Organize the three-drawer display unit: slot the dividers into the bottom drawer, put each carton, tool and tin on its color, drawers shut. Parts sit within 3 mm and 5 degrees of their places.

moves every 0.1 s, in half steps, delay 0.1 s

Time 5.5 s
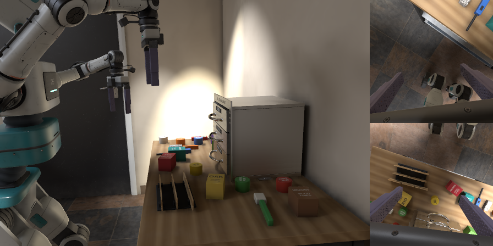C512 R471514490500600500473500596128e428460427 L416552585500600500573500432128e357500624

B500500576
B500500576
B500500575
B500500572
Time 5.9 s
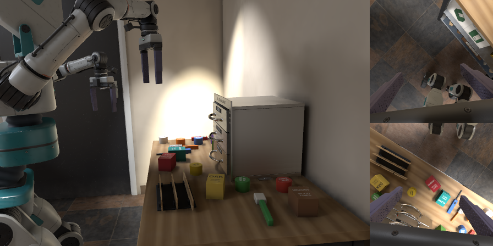C512 R467514519500600500452500588128e440460448 L391551599500600500587500451128e325500623

B500500566
B500500558
B500500549
B500500539
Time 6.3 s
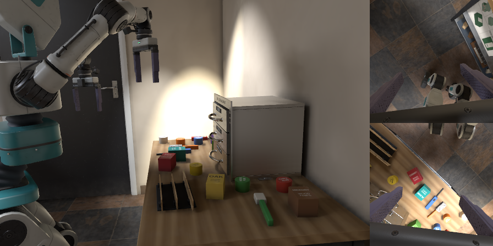C512 R459514542500600500436500577128e446460468 L369551606500600500595500468128e298500617

B500500528
R501500498 B500500516
R503500497 L503498499 B501500503
B505500490
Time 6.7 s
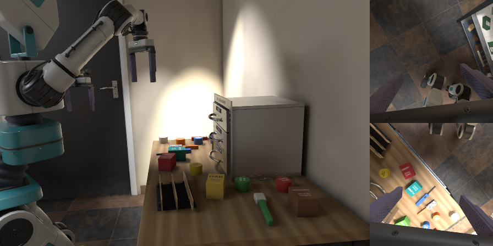C512 R454514551500600500430500572128e447460477 L360551607500600500597500476128e287500612

L502500501 B510500478
L504502501 B517499466
B522499455
R503502499 B527499445
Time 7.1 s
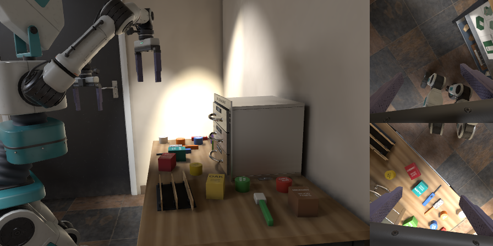C512 R463514545500600500436500577128e449460473 L374551609500600500595500468128e298500618

L502500501 B531498436
R501500498 B534498430
L503500499 B536498426
B537498424
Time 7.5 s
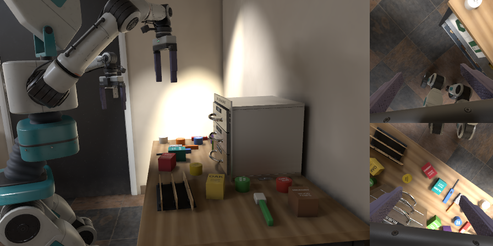C512 R483514529500600500453500588128e455460462 L408551610500600500587500450128e334500633

B537497424
B536497427
B533498432
B530498438
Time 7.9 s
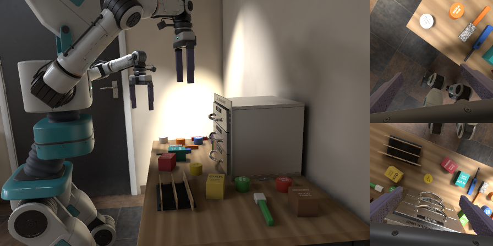C512 R502514506500600500474500597128e459460447 L447551601500600500573500432128e380500641

B526498446
B521499457
B515500469
R497498503 L497500503 B509500481
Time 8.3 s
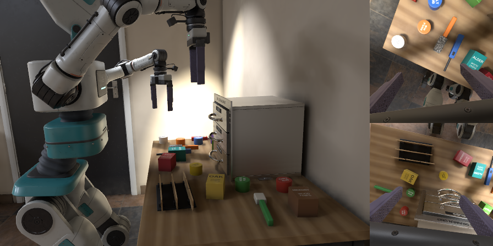C512 R511514488500600500489500599128e460460435 L472551591500600500562500421128e414500640

hold
R499500502
hold
hold
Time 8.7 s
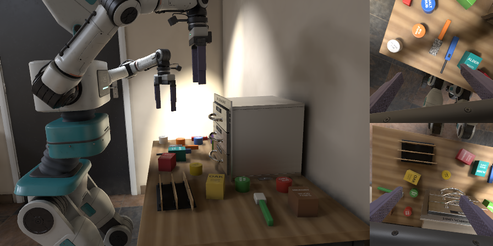C512 R512514486500600500491500600128e460460433 L474551590500600500560500420128e421500639

L500500500
hold
hold
R497502497 L501502498500502500460
R488516480 L506516483501508498460
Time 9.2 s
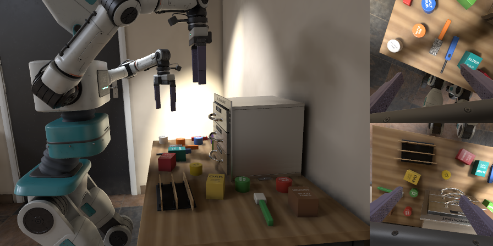C512 R512514486500600500491500600128e460460434 L474551590500600500560500420128e420500640

R475532458 L512532464501516496460
R457550432 L520552441500526494460
R445564415 L526568426501532492500
R440570406e455524393 L530576417503536493500
